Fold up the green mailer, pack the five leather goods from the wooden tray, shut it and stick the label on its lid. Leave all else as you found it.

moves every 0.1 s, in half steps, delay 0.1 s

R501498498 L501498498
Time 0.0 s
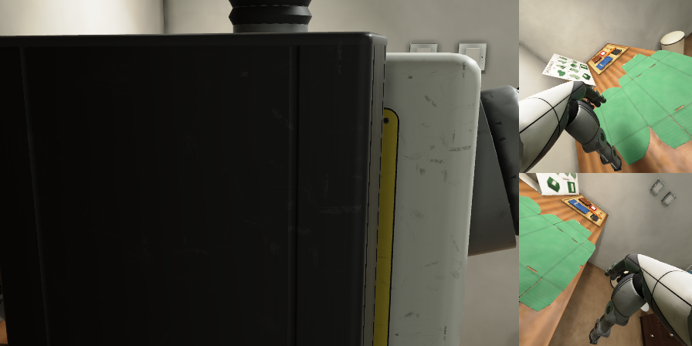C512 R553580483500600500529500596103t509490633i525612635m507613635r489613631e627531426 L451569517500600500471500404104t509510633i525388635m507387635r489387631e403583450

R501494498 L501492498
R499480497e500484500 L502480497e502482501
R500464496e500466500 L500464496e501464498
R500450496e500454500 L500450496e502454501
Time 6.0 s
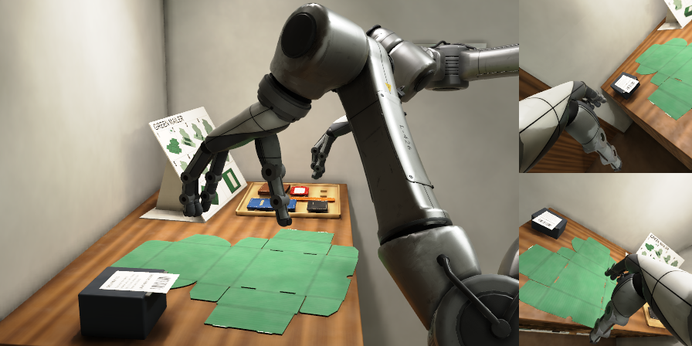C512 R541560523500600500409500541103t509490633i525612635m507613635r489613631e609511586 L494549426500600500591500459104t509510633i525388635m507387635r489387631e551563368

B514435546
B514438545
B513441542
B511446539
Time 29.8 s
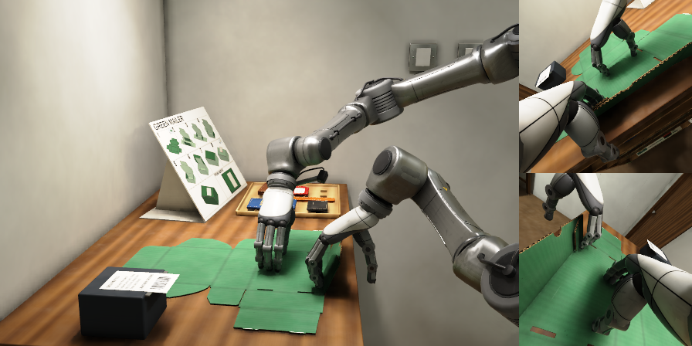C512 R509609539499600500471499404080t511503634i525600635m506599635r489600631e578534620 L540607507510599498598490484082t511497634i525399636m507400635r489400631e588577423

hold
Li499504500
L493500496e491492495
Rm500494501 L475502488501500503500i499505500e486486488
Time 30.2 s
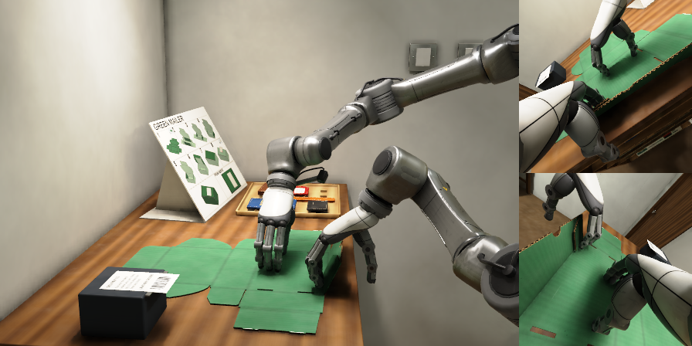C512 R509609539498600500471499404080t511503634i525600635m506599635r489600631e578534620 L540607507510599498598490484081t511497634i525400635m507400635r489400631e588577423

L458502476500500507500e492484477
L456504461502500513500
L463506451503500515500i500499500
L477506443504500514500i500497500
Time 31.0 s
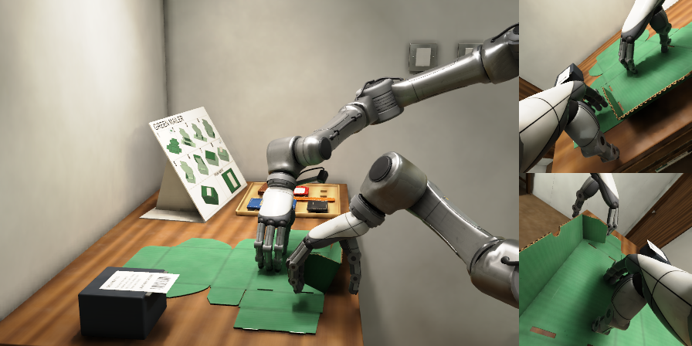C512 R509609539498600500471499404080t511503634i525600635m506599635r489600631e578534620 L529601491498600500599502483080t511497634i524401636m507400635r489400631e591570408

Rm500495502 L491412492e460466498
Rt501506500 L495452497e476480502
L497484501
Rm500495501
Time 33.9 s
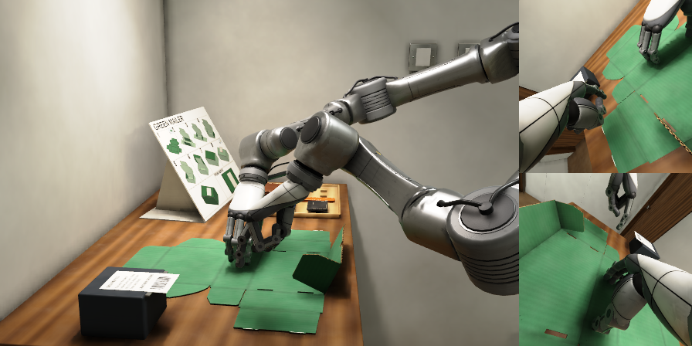C512 R492608543500600499468500405079t511504634i525600635m507599636r489600631e572532611 L503590482510598481598487483000t527415602i531382631m505456570r490459564e571555412

R496522502t500499500 L466556494486502496500
R503518502 L486532496491502499500
L497510501
R504518505m498503501
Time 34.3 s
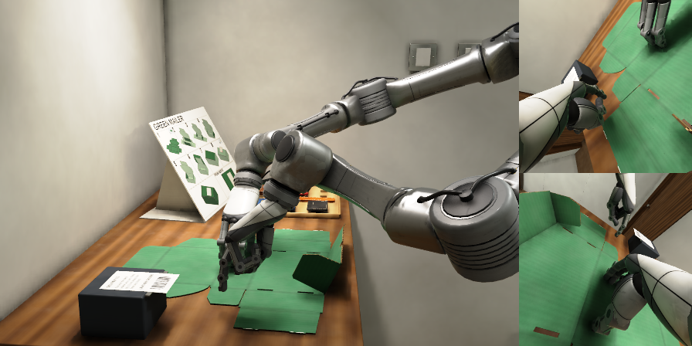C512 R490609543499600500468499405079t511502634i525600635m507597635r489600631e570533607 L497599480513595473597482483000t527415602i531382631m505456570r490459564e567553417

hold
Rm498504501
hold
Rm498504502 L500500504
Rm498505502
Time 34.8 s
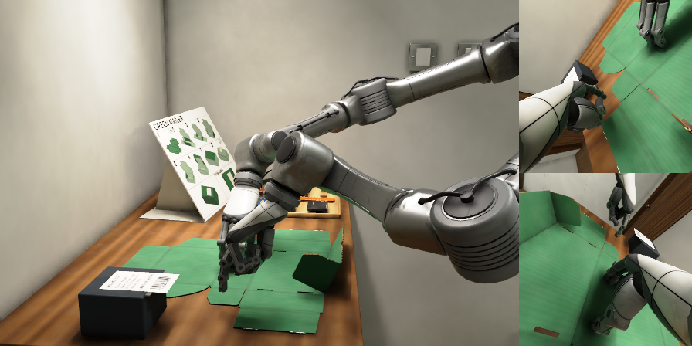C512 R490609543499600500468500405079t511503634i525600635m507597634r489600631e570533606 L497599480512595473597483483000t527415602i531382631m505456570r490459564e567553417

Ri500499501
hold
Rm497506502
L499502502
R502518504501502498500m497506502 L501520503
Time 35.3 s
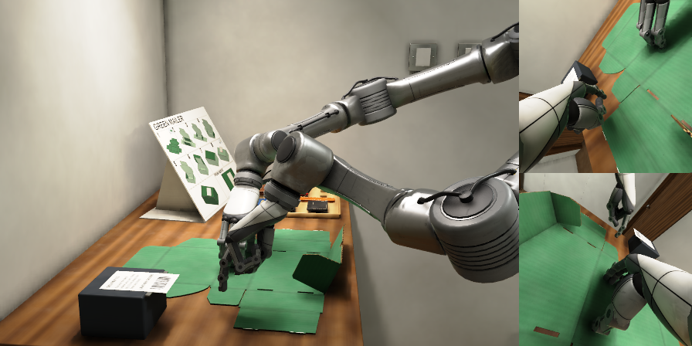C512 R490609543499600499468499405079t511503634i525599636m507598635r489600631e570533607 L497599480512596473597483483000t527415602i531382631m505456570r490459564e567553417

L500542504500498500500
Rm498506502 L500544504
L500530504
Rm499507501 L502516508
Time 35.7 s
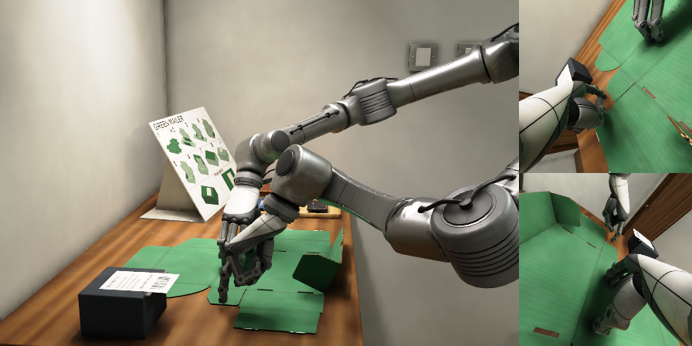C512 R490609543499600499467499405080t511502634i525599636m506598635r489600631e570533607 L497606481513595473597482484000t527415602i531382631m505456570r490459564e568556419

Rt500501500 L503506511
L503504511
L503504511501500498500
L501504505519498495500
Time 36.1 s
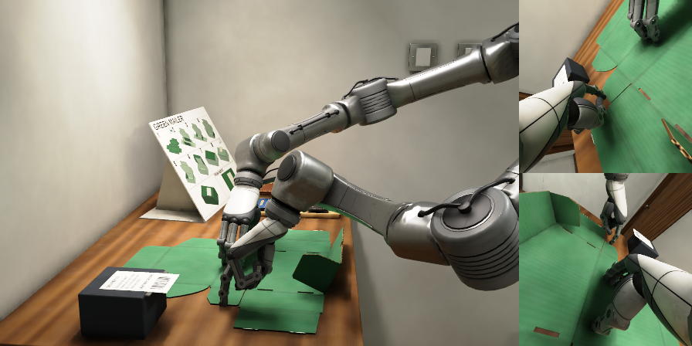C512 R490609543499600499467499406080t511503634i525599636m506599635r489600631e570533607 L498607483512596473597483484000t527415602i530381631m505456570r490459564e568557420

Rm499507501 L501508498543494490500
L500510493557492489500i504500501
L502512492564492489500e548520449
L501512494564490489500i505500500
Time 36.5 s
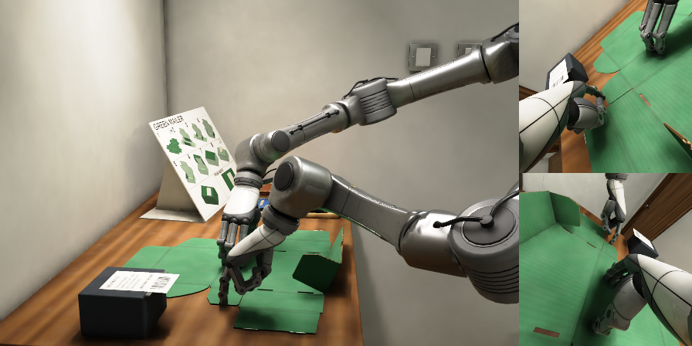C512 R490609543499600499467499406080t511503634i525599636m506599635r489600631e570533607 L498608483517599499597483485000t527415602i527382631m505456570r490459564e574560414

Rm499508501 L502514497561490487500i506499499
L503514499555494488500
Ri500500499 L502510504547496490500i506500500
L502504508533498491500i507501500
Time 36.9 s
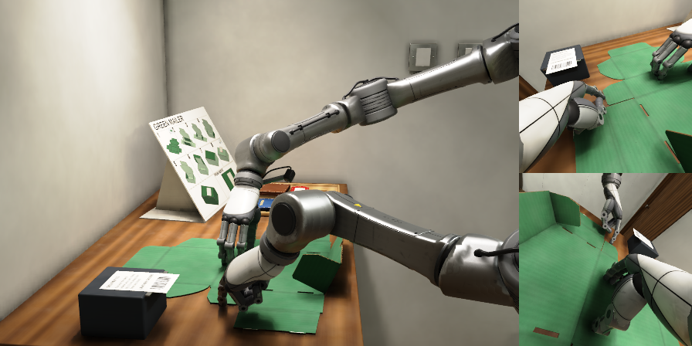C512 R490609543499600499467499406080t511502634i525599636m506599635r489600631e570533607 L498610483521588543598484485000t527415602i527380631m505456570r490459564e585565406

R504518505 L502498513517500494500i507502501
Rm499509501 L503490518509502496500i508502501
Rt500502500 L505484519i508503501
L506488517i509503501
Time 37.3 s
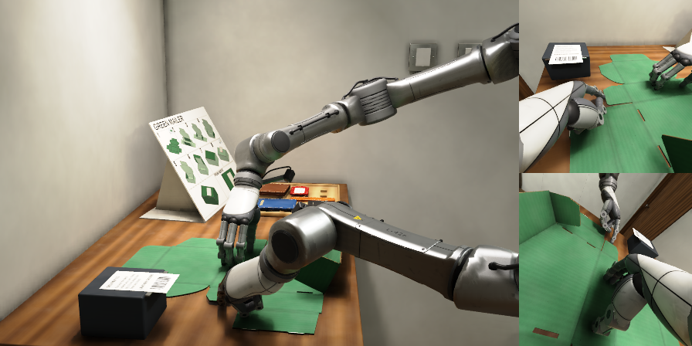C512 R490609543499600499467499406081t511502634i525599635m506600635r489600631e570533607 L498609484522579557598483486000t527415602i528379630m505456570r490459564e588567405

Rm500507502 Li509505501
Rt501504501m501506502 Li509506501
L504500514i509507502
Li509507502
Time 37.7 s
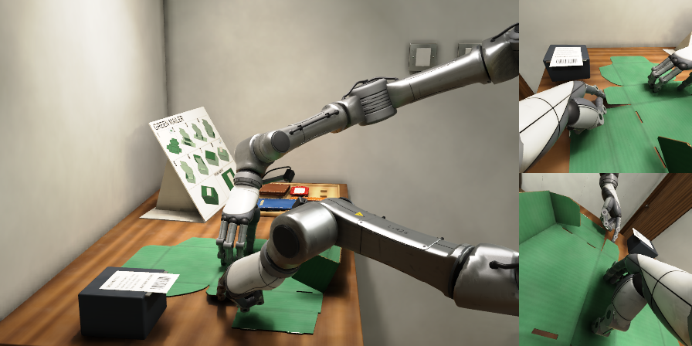C512 R490609543498600499467498406082t511501633i525599635m506601635r489600631e570533607 L498607484521579557598483487000t527415602i530378630m505456570r490459564e588567405

Rm501506501 L505498515498508499500i508508502
Rm501505501 L502478501483512502500i508508502
Rt501505500 L498452483463514504500i507509503
L497454482466512503500i503507503
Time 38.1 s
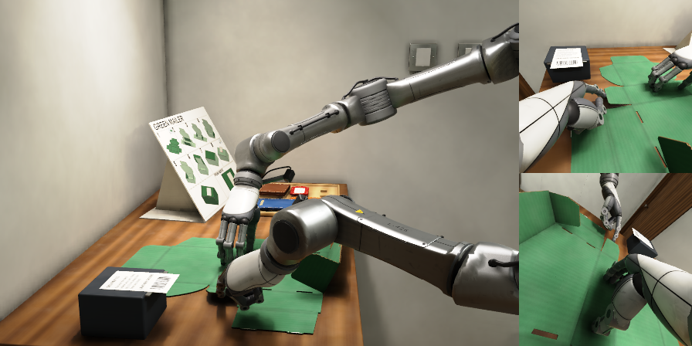C512 R490609543498600499466499406082t511502634i525599635m506601635r489600631e570533607 L498606483521582553598483486000t527415602i535380630m505456570r490459564e587565405

L497478489i495498500
Rm501502502 L500496496496504500500i494495499
Rm501501501 Li495496499
Rt501504501 Li497498499
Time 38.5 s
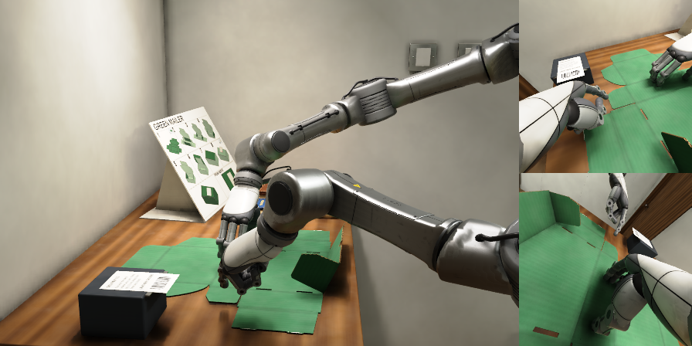C512 R490609544498600499466499406081t511503633i525599635m506602635r489600631e570533607 L498600480522589539597483484000t527415602i534384632m505456570r490459564e582560403

Rm501501501 L499498502t499504506i497500500m501500500
Rm501501501 Lt495521520i494502501m501500502r500500501
Rm501501501 Lt488557534i490504503m501499504r500499503
Rm501500502 Lt484583525i490505503m501497508r500499505
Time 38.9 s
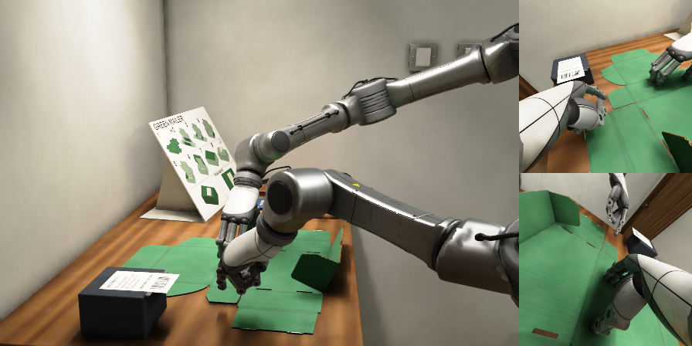C512 R490609544498600499466499406081t511502634i525599635m506601635r489600631e570533607 L498600480522589539597483484000t526421610i529382632m506457570r490459564e582560403

Li492504501m501498506r500499505
Lt493541497i495503501m500498505r500498504
Rm501500501 Lm500499503r500498503
Rm501499501
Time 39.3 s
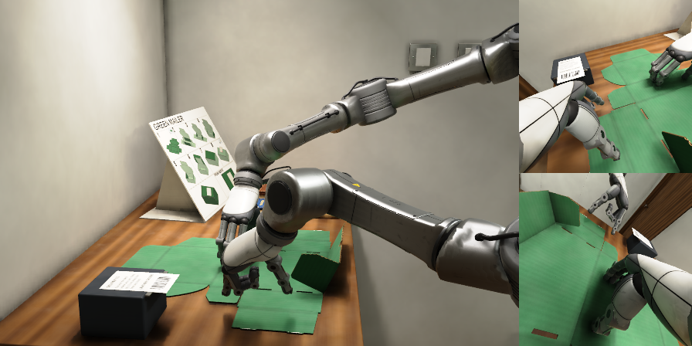C512 R490609543498600499466498406081t511502634i525599635m506601636r489600631e570533607 L498600480522589539597483484065t510503635i517390635m507454578r490458570e582560403

Rt501506501 L502500501500502500500t500501500i500503501
L495498509500518507500t501496500i500507501
Rm501499501 L486494517500540516500t501492501i500510501
L481494521500552521500t502490501i500510500
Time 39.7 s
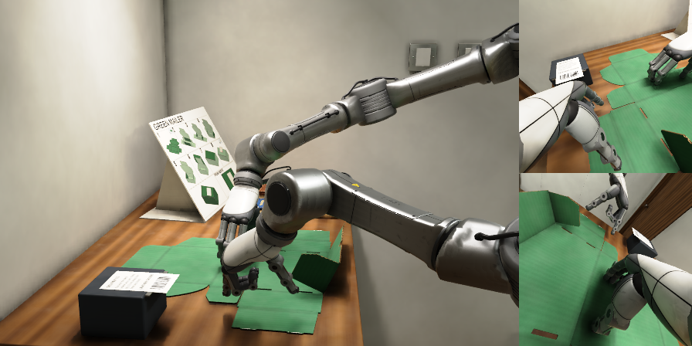C512 R490609543498600499466499406081t511502634i525599635m506601635r489600631e570533607 L497600481523590538596485478070t509509633i516392636m507453580r490456572e581559403

Rm501498501 L481494521500554521500i500510499
L483494522500554521500i500510496
Rt501507500 L483492522500554523500t501497498i500510492
L483492522500554523500t501494499i500509490
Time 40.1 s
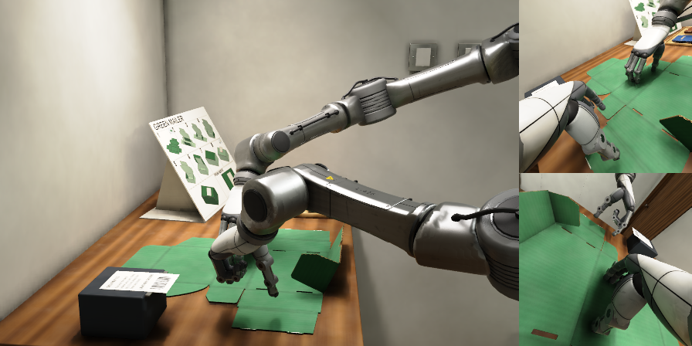C512 R490609543498600499466499406081t511502634i525599635m506600635r489600631e570533607 L493599485522593528582498442052t511498635i516407634m507453580r490456572e574553405

Rm501497501 L484492521500554521500t502491496i500504495
L483492522500554521500t502490493i500504496
L483494522500554521500t503490490
Rt501508501 L484494521500554521500t502492494i500502499
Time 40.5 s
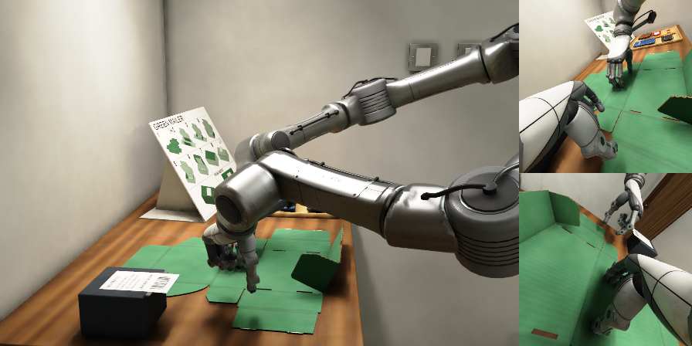C512 R490609543498600499466499406081t511502634i525599635m506601635r489600631e570533607 L489598489516597520551509415037t513488630i516416625m507453580r490456572e567548411

Rm501496501 L484492521500554521500t500490500i501511497m500500498r500500498
L483492522499554522500t500502501i500501500m500499500r499500500
L485496522499554522500t500501497i500497500m500500501
L488524514497544517500r500500501
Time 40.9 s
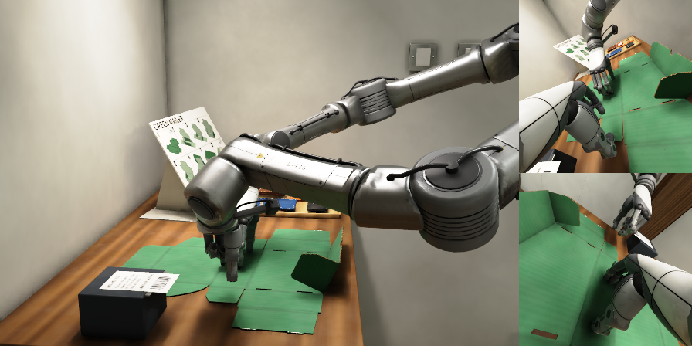C512 R490609543498600499466499406081t511502634i525599635m506600635r489600631e570533607 L485597493507599515512515402024t514479626i517424622m507453579r489456571e559544422

Rm501495501 L491556504498530511500
Rt501508500 L495572497499516506500
Rt501509500 L499566497
L502542504
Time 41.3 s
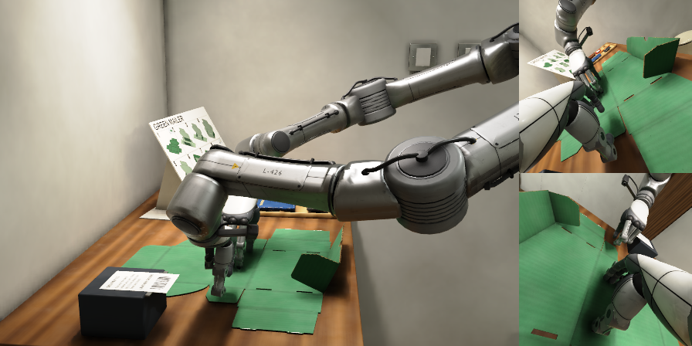C512 R490609543499600499466499406081t511502634i525599635m507601635r489600631e570533607 L482607495502599514486514402029t515481622i517418623m507453580r489456571e554543434

Rm501494501 L503516511
Rt501508501 L504504514
L505504515t500499501
L505504515
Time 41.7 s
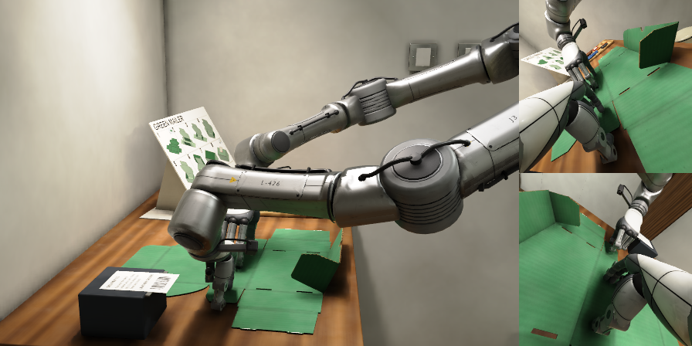C512 R490609543498600499467499406080t511503634i525599635m507601635r489600631e570533607 L482612496501599513486513402029t515481621i517418623m507453580r489456571e554545438

L506504513
Rm500493501 L505504512
L504504509t501496502
L503500506
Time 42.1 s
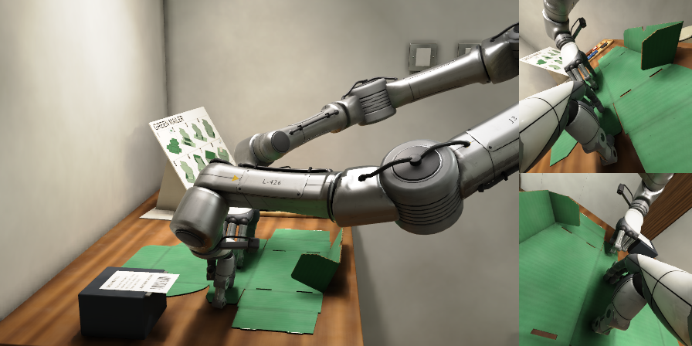C512 R490609543498600500467499406080t511503634i525599635m507600635r489600631e570533607 L483612498501599513486513402032t514483621i517418623m507453580r489456571e554545439

L503494506
L503488506504500498500t501493501
L503480506505500499500
L504466509507500500500t502491499
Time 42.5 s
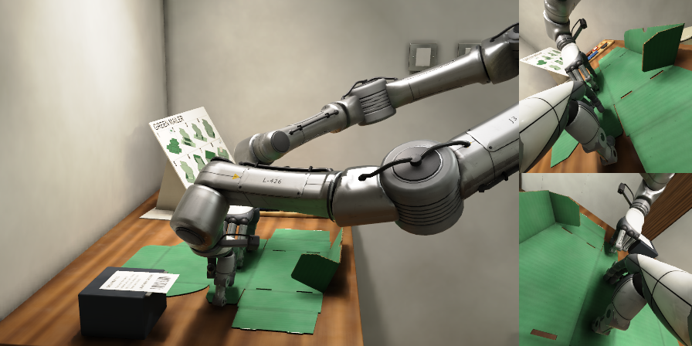C512 R490609543498600499467499406080t511503634i525599635m506600635r489600631e570533607 L483611498502599513486513402032t514484624i517418623m507453580r489456571e554545438

L504458516510500499500e497488494
L507456525510500499500t502490498e496486495
L507458532508500498500t502489497
L509464537508500498500t503487497
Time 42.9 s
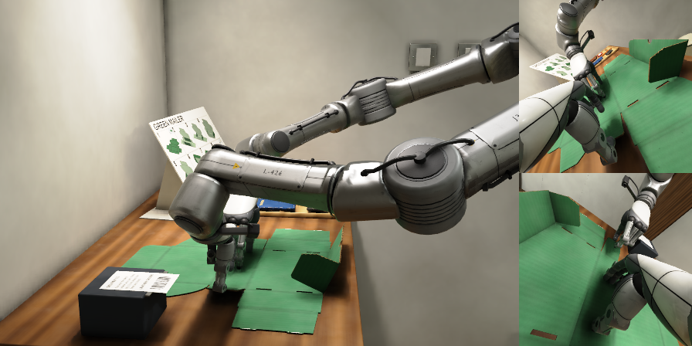C512 R490609543498600499467499406080t511503634i525599635m506599635r489600631e570533607 L483603500502598519486519403034t514485624i517418623m507453580r489456571e554543434

Rm501494502 L509470540508500498500
L507482520t502487499
L502492492505500499500
Rm501494501 L497490468
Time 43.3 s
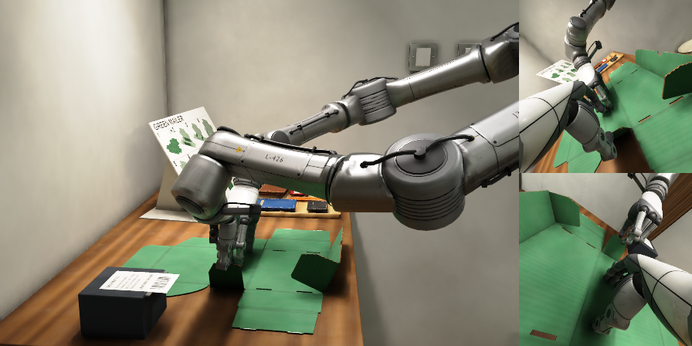C512 R490609543498600499467499406079t511504634i525599635m506599636r489600631e570533607 L484596505503598522486522403024t515476620i517418623m507453580r489456571e554542434

Rt501506500 L494484455t500503501
Rm501493500 L495486465t499508501
Rt501505500 Lt499508501
Lt499505501
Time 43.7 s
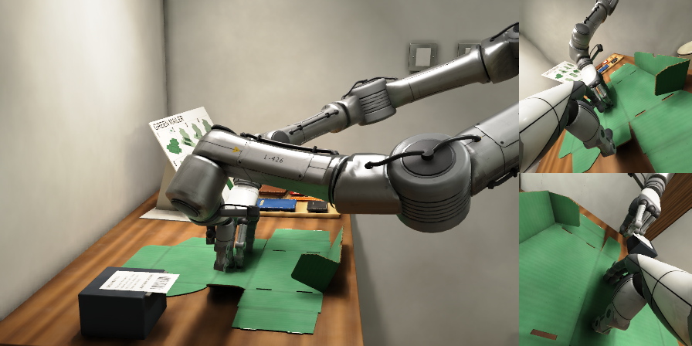C512 R490609543498600499467498406079t511504634i525599635m506599636r489600631e570533607 L483594498503597524487524404023t516475621i517418623m507453580r489456571e555541430

hold
Rt501505501
hold
hold
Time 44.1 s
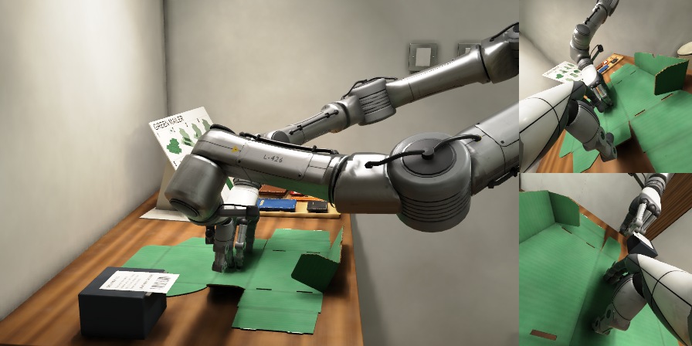C512 R490609543498600499467499406079t511504634i525599635m507599635r489600631e570533607 L483594498503597524487524404028t515480622i517418623m507453580r489456571e555541430

L503498499
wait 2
Rt501504500
hold
L505498496498488496500
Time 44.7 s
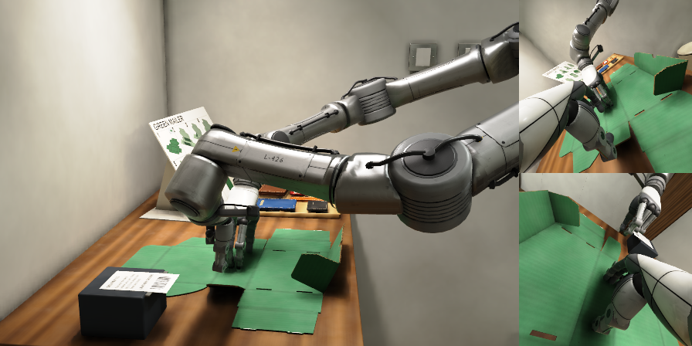C512 R490609543498600499467499406079t511504634i525599635m507599635r489600631e570532607 L483593498503597524487524404028t515480622i517418623m507453580r489456571e555541430

L514498480492458486500
L522498466490430478500
L525496461492420474500
L525496464492420474500
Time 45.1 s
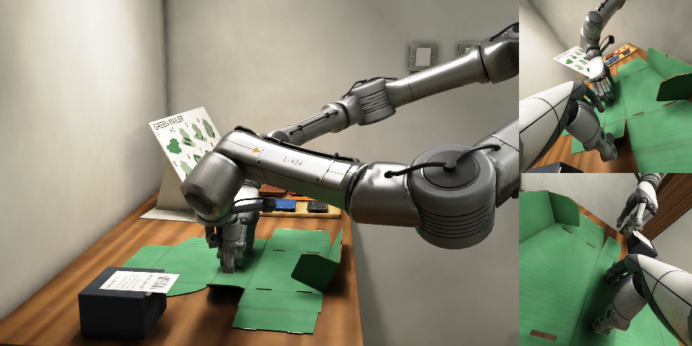C512 R490609543498600499467499406079t511503634i525599635m507599635r489600631e570532607 L485593494506598520516519403028t515480622i517418623m507453580r489456571e561544418

Rt500504501m501495501 L524496466490420473500
L524498466490420473500
L524498463492420474500
Rt500503501 L524498463490420473500
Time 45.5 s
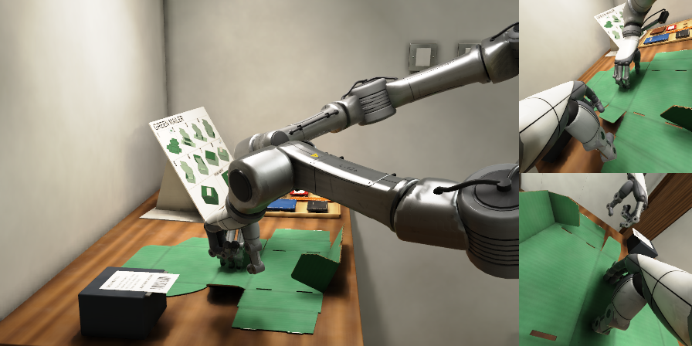C512 R490609543498600499467499406079t511504634i525599635m507599635r489600631e570532607 L491592485514597519571504429028t515480622i517418623m507453580r489456571e571547404

L524498463488420472500
L520500470490432478500
Rt500503500 L511500485493464489500
Rt500499499m501497500
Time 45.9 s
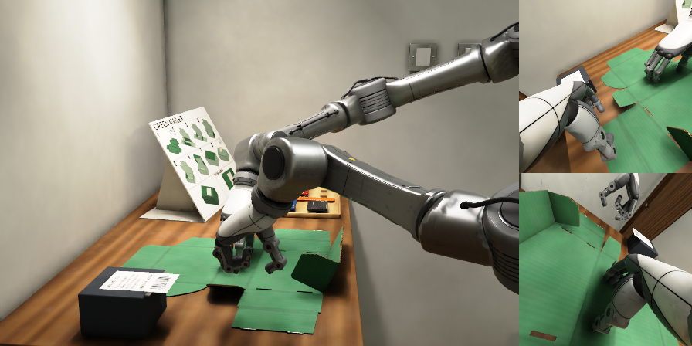C512 R490609543499600500467499406079t511504635i525599635m506599635r489600631e570532607 L496592478520595523596485478028t515480622i517418623m507453580r489456571e576551401

Rt500502500i500498501m500498500 L501500503498500499500
Rt500507500i500495501
Rt500506501i500496501 Lt500499500i500498501
Rt500506500 Lt502485504i500487503m499500512r500501504
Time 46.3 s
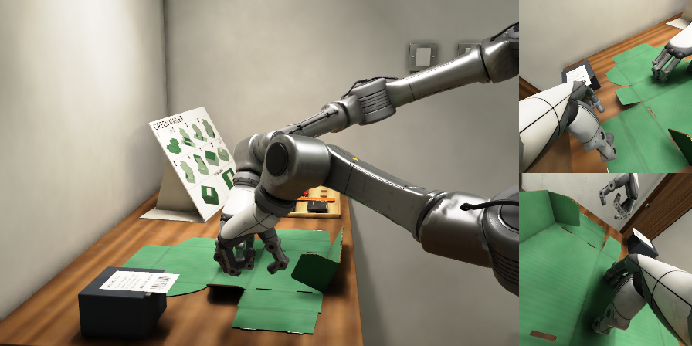C512 R490609543499600500467499406079t511503634i525598635m506599635r489600631e570532606 L496592477520595522597483483028t515480622i517418623m507453580r489456571e576551401

Rt500506500 Lt507455502i502461502m498478543r499498526
Rt500506500 Lt512432489i507442489m497424551r496461555
Lt512439479i508452484m499390517r492403539
Lt508462478i510470481m500414487r494400507
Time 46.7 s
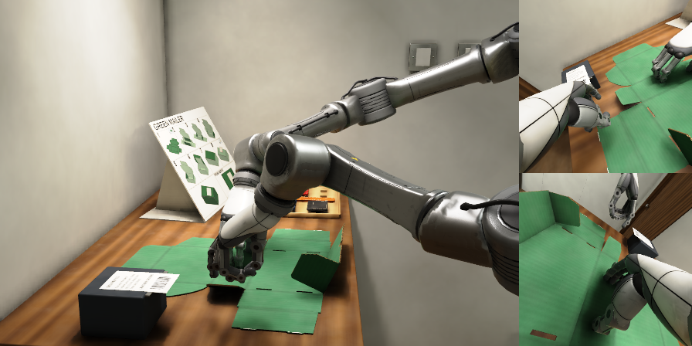C512 R490609543499600500467499406079t511504634i525598636m506599635r489600631e570532606 L496592477521595522597483483024t524424623i521366620m504402637r487436621e576551401

Lt504483486i506488490r497437481
Lm500492493
Lt500499498i502505505m500516511r500502501
Lt499505500i502515514m501575518r502546519
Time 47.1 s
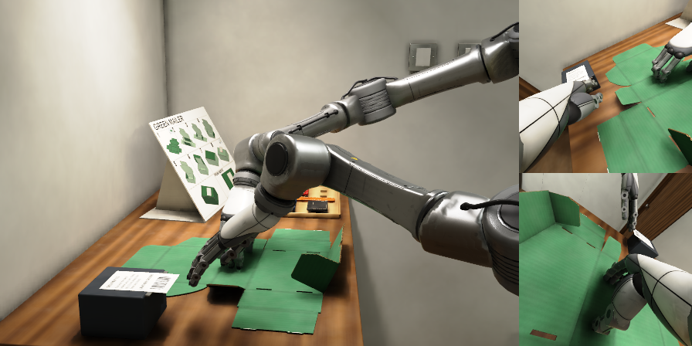C512 R490609543499600500467499406079t511504634i525598636m506599635r489600631e570532606 L496592477521595522597483483038t530399604i529347607m504341617r482350612e576551401

Lt498510499i502528521m501610480r506597498
Lt498514500i502523515m501587441r507595455
Lt498510499m501536443r505553434
Lt499506500i500508504
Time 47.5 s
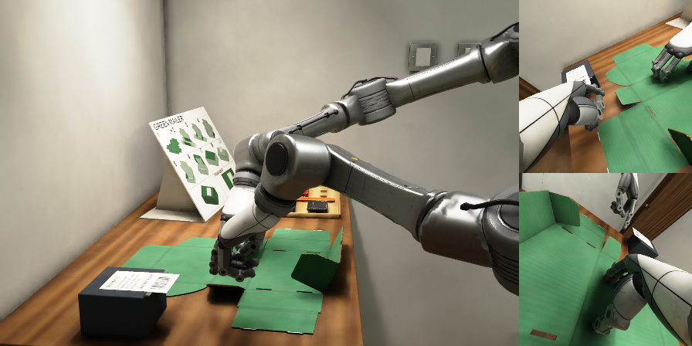C512 R490609543499600500467499406079t511504634i525598636m506599635r489600631e570532606 L496592477521595522597483483000t528410603i531375628m506457587r489457592e576551401

Lm500500494
Lt500502501m500500497r500499496
Rt500504500i500497500m500498500 L501508503505498499500t499502502
Rt500502500i500498500m500499500 L501530505515496497500t500502500i500501500
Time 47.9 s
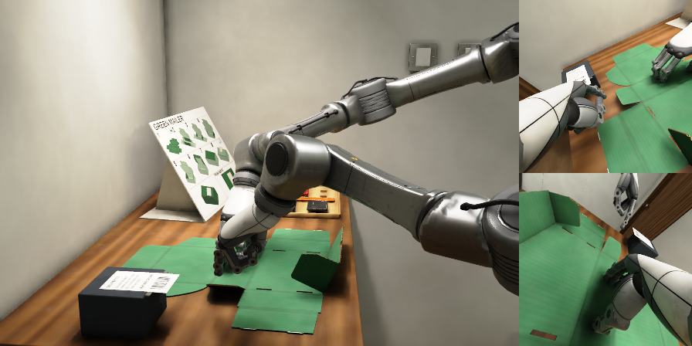C512 R490609543499600500467499406079t511504634i525598636m506599635r489600631e570532606 L496592477521595523597483483000t527413602i531381631m506458576r490459564e576551401

Rt500501500 L502548508525496496500m500500497
Ri500499500 L504556509529494494500
L504556509528494495500
Rt500500501 L504554509525494496500m501500497
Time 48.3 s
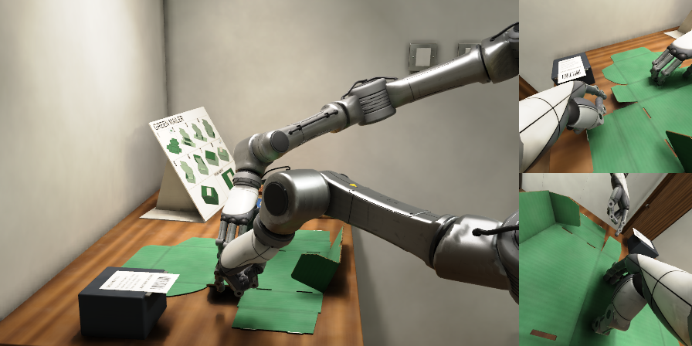C512 R490609543499600500467499406079t511503633i524599635m506599635r489600631e570533606 L497602479523589540597482483000t527414602i531382631m505458574r489459563e581557402

L505544512523496497500
L504526516515496497500
L505510519510498499500m500500497
Rt500501500 L506502522509498501500
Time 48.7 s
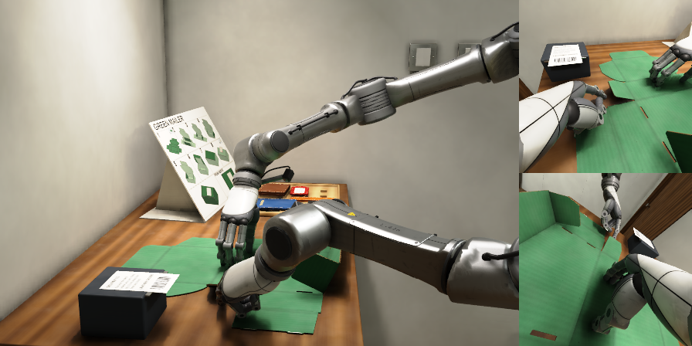C512 R490609543499600500467500406079t511504634i524598635m506599635r489600631e570532606 L497610483524581553597482483000t527414602i531382631m506458574r489459563e586563404

Rt500503500i500498501 L505498519507498500500
Rt500504500 L503494515
Rt500503500i500498500 L501490510m500500497
Rt500502500 L501486505
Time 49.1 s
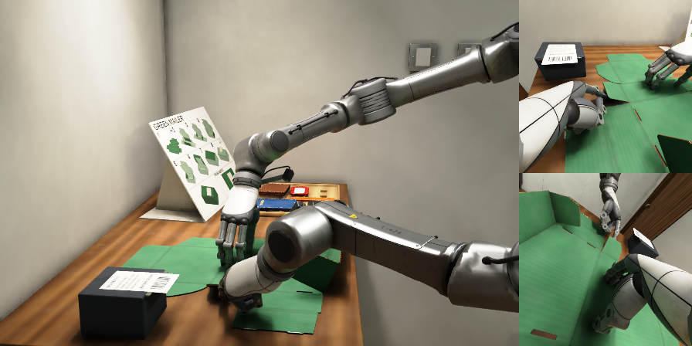C512 R490609543499600500467499406078t511504634i524599636m506599635r489600631e570532606 L498609486524579557597483483000t527415602i531382631m505457572r489459563e586565405

Rt500501500 L501486503
Rt500501500i500499500 Lm501500498
hold
Rt499500500 Lm500499498
hold
L502496504502500504500
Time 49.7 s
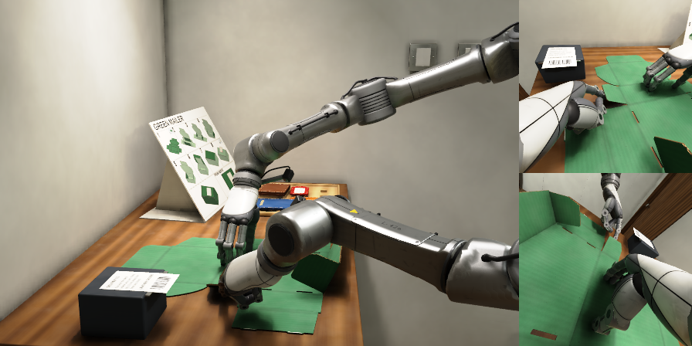C512 R490609543499600500467500406079t511504634i524599635m506599634r489600631e570532606 L498607486524579557597483483000t527415602i531382631m506457570r489459563e586565405

L504490509505500512500
Rm500500501 L506486517507500520500
Rt500499500 L508482526506500522500
L510480531502502520500
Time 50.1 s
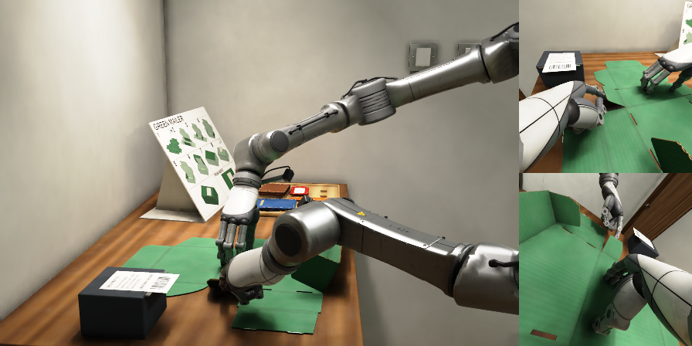C512 R490609543499600500467500406079t511504634i524599635m506599634r489600631e570532606 L498606488517579559598491483000t527415602i531382631m505456570r489459563e589567405

L506476538496510511500
Ri501500500 L505476544487518506500
L503482548477524508500e444468516
L501492547469528510500
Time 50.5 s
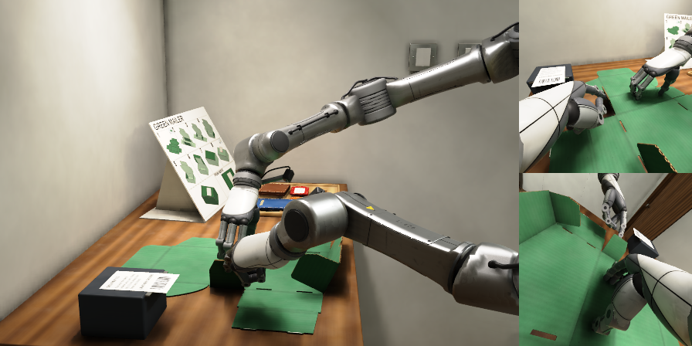C512 R490609543499600500467499406079t511503634i524599635m506598635r489600631e570533606 L499601495513582555597500476000t527415602i531382631m505456570r489459563e588568407

L500502544462528513500
L501510542461526516500
L503518539461524519500i501500500
L504524533464518518500
